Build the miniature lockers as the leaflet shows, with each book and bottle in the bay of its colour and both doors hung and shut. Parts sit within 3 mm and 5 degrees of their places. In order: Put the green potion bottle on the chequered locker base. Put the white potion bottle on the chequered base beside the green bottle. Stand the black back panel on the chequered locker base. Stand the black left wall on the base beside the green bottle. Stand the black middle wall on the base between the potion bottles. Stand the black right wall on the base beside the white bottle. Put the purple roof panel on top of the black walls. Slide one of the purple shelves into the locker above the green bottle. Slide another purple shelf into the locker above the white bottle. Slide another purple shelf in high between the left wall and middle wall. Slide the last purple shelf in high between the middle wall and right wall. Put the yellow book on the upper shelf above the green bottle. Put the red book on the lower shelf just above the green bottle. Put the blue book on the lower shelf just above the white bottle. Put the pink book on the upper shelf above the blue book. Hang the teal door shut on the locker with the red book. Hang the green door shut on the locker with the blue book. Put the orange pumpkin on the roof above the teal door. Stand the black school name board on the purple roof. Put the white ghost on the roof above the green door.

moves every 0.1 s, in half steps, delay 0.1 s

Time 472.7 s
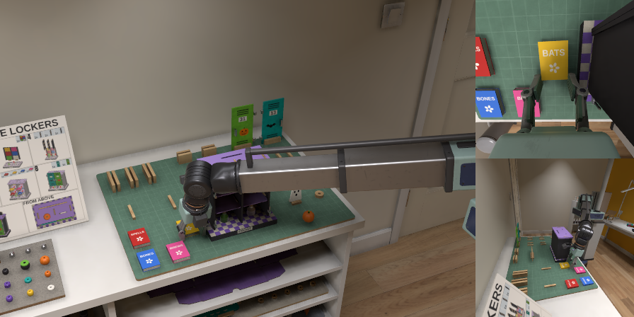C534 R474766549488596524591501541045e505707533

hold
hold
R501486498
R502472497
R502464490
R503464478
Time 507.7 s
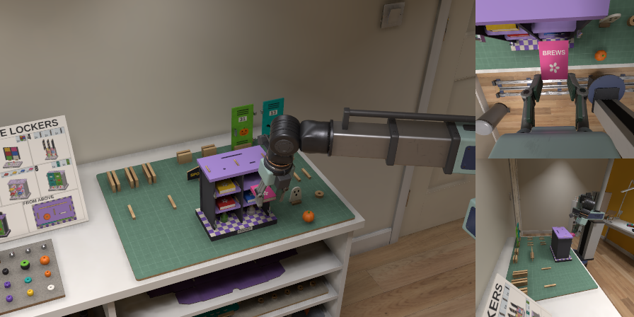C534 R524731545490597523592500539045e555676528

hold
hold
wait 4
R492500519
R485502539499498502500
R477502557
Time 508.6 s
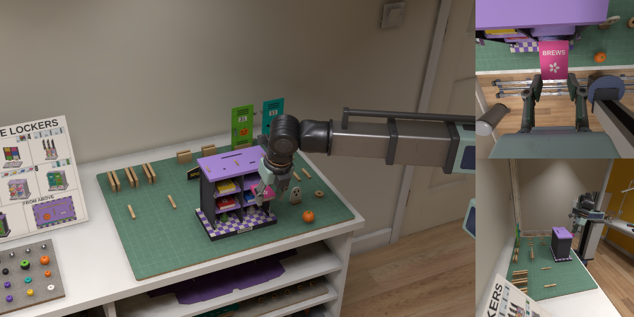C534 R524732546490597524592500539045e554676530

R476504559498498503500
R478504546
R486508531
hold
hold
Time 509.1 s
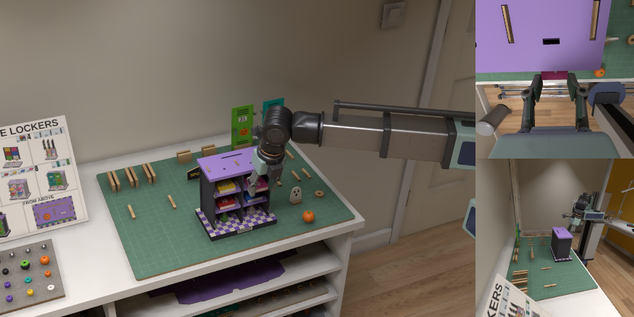C534 R519733557488597522592502540045e551677540

hold
hold
R500500500500500500511
hold
hold
hold
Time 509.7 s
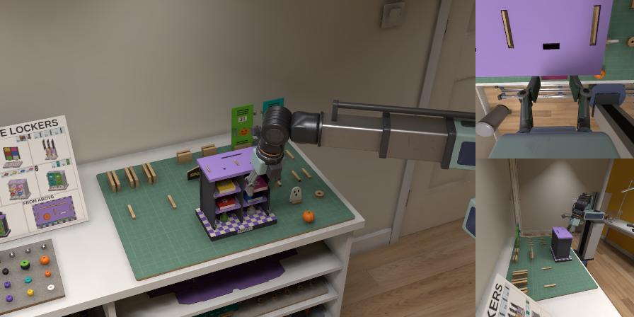C534 R519733557488597522592502540056e551677540

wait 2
R505500489501500498500
R510500478502500497468
R510500478
hold
R501500496
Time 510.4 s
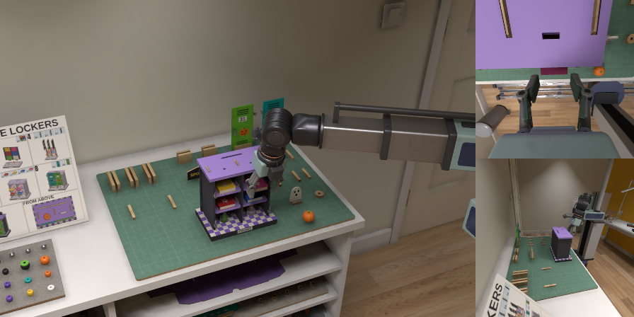C534 R520733555489597523592500540054e551677537

hold
hold
R499500502
R495500514
R488500528
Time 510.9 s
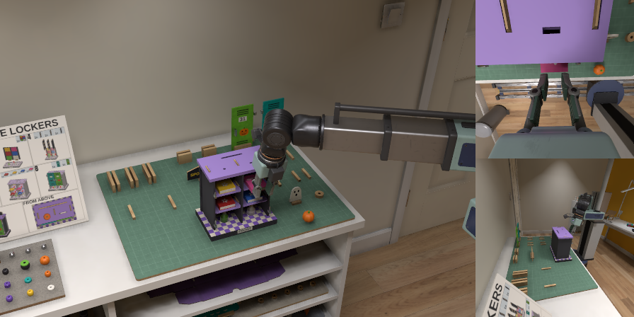C534 R520733554490597523592500540024e551677537

R484500537
R481500538
R489500526
R494500515
hold
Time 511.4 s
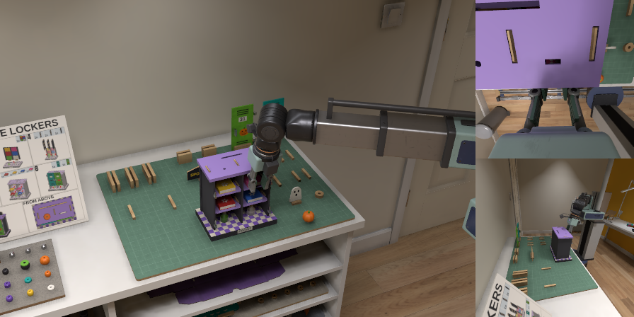C534 R518733561490597523592500540024e548677543

hold
hold
R508494481
R515488464
R517486461
R515490471
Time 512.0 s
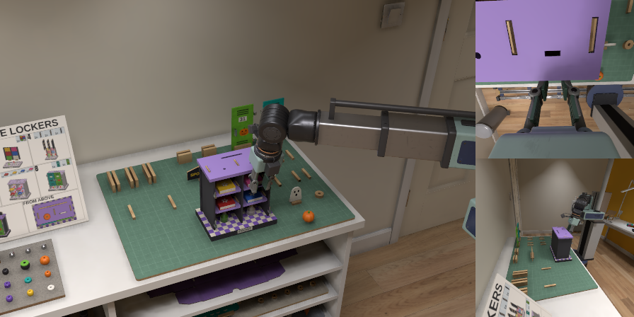C534 R519732558489597523592500540024e549677541

R513496485
R513496492
R513496495
R515496496
R517496497
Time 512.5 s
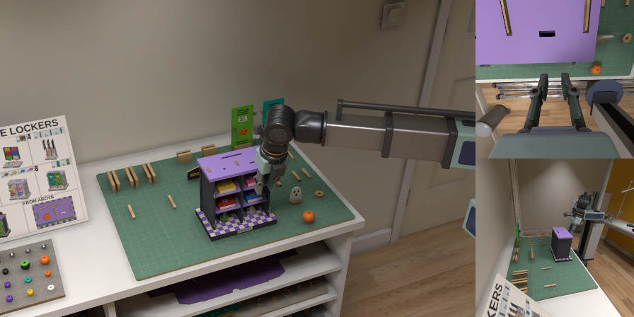C534 R522730555489597523592500540024e553675537

R518494498
R520494502
R524494507
R542492524
R560490547
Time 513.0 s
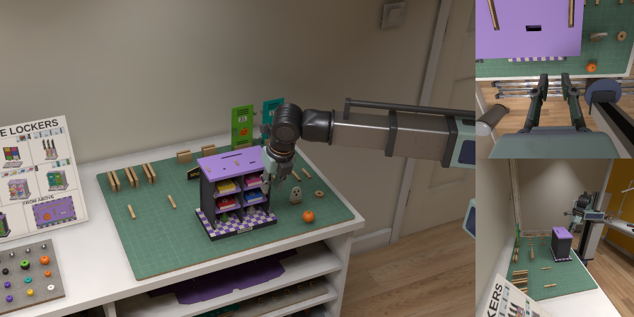C534 R526729555489597523592500540024e556674537

R573492577
R573496602
R562502618
R552506626503502499500
R541510631
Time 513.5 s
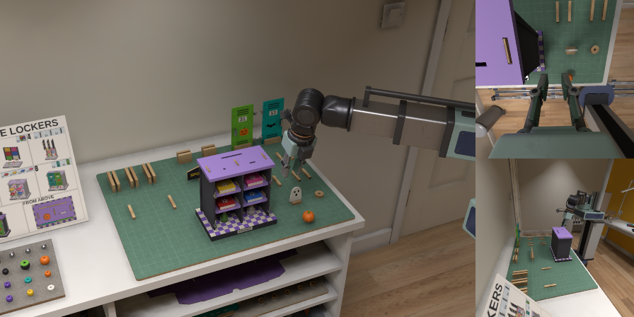C534 R541728574489597523592501540024e570673551

R534514633504502501500
R528518636506500502500
R520520636506500502500
R516522635506500502500
R509524635508500503500
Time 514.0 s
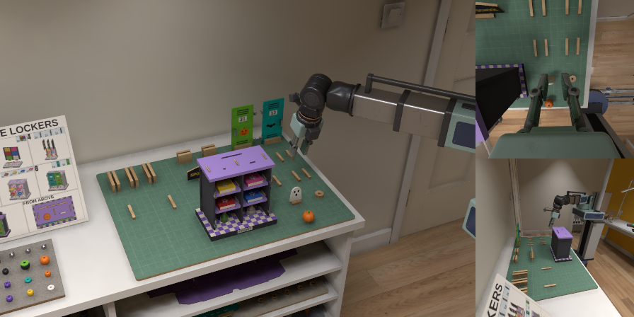C534 R548732605489596526592500539024e576677579

R503526636508500503500
R500528636508500503500
R496532636508500503500
R493534634508500503500
R487536632509500504500
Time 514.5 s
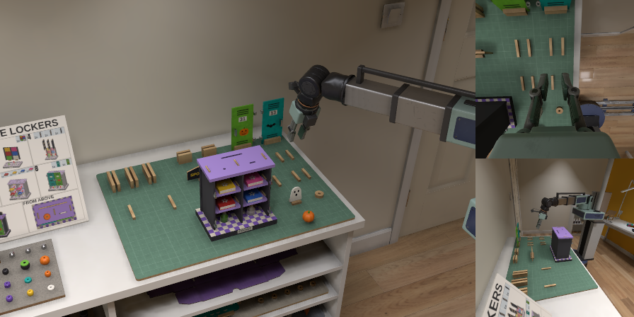C534 R548738632487594530592500540024e576682597

R483536630509500504500
R482536614509500504500
R484530593508500503500
R487522564
R490514539504500501500
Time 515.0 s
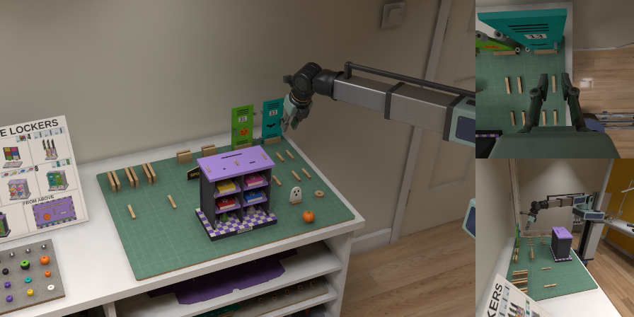C534 R545746658484592536592500540024e573691621

R495508518
hold
hold
hold
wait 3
R494508513
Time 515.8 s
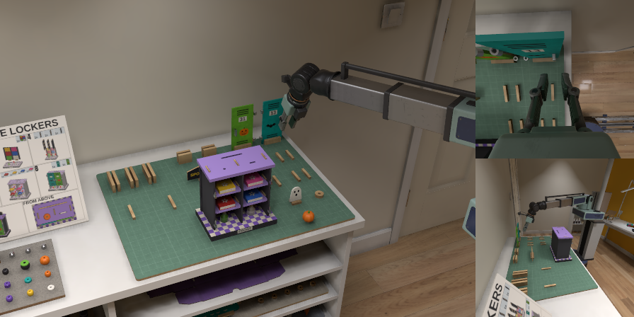C534 R544747660484591537592500540024e572692622

R490518525
R485526536
R485526536
R485520529
R489516519
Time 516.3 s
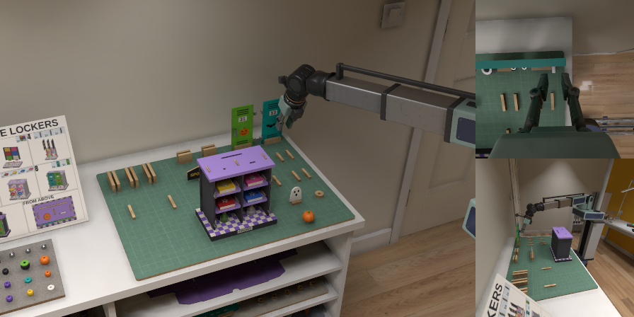C534 R542751666484591537592500540024e569696628

R495510511
hold
hold
R500500500500500500476
hold
hold
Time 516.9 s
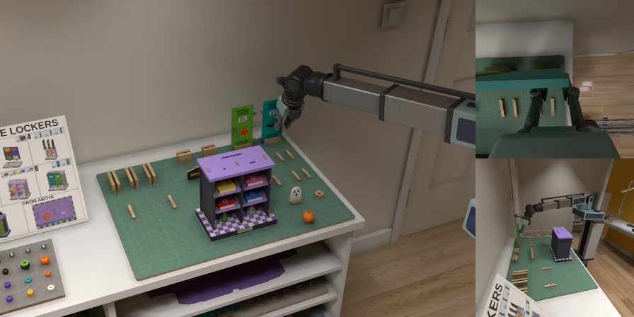C534 R541752668484591537592500540024e568697630

hold
hold
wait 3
R500478500
R500456500
R500436500
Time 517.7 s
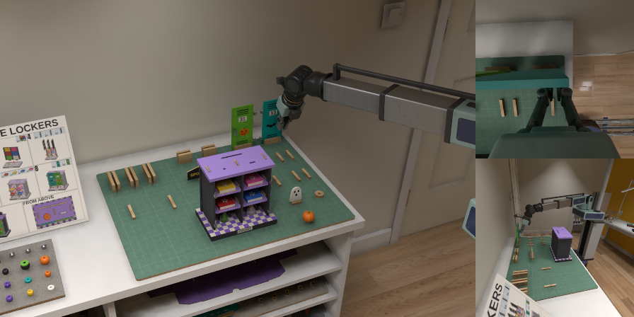C534 R541752668484591537592500540005e568696630

R501434498
R499448497
R501466496
R502474490
R508474478
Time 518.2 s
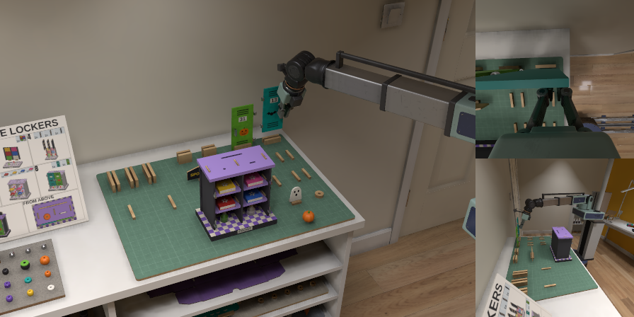C534 R541740667484591537592500540005e568686629

R517464451
R526454423
R532452398
R535458383
R533468375
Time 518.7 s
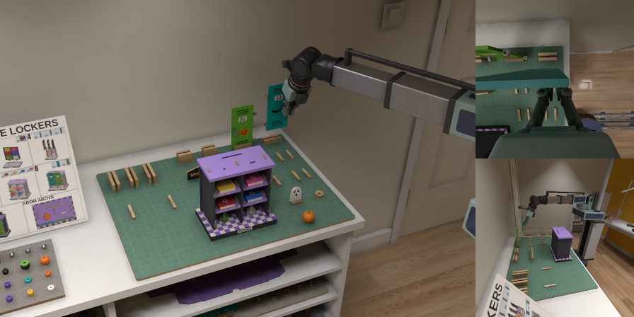C534 R545731653484591537592500540005e574678613

R531474371
R525480369
R523486368
R519492367
R516496365
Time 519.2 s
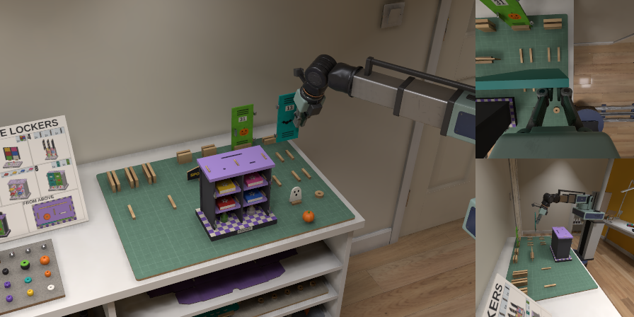C534 R551726625484591538592500540005e581674587

R508500365
R504504364
R498506365
R494510365
R486514366
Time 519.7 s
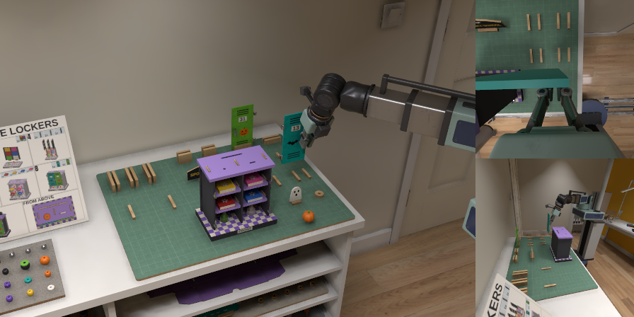C534 R552726599484591538592499539005e584674567

R480518367
R471522370
R461524373
R448526379
R436530385
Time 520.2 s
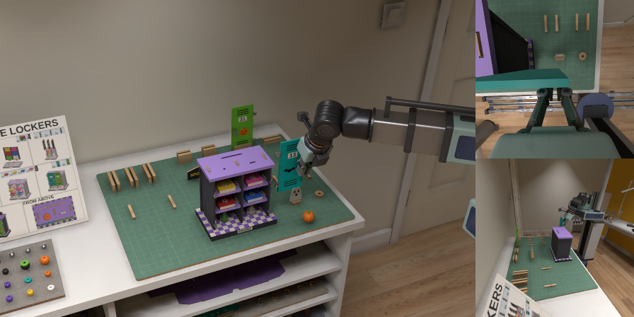C534 R547730570484591538592499540005e580678543

R421534399
R408534412
R393534433
R385534452
R386532479
